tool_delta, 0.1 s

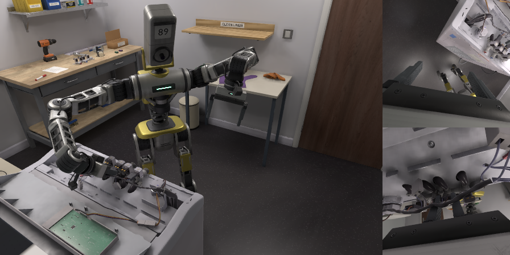R -331 669 786, 37 72 59, -85 0 52, 23. L 116 489 872, -23 96 -17, -96 -20 20, 110. Base. Camera 726, -1 52 86, 100 2 0

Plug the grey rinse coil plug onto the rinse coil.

R495501505500500500494 L500500500
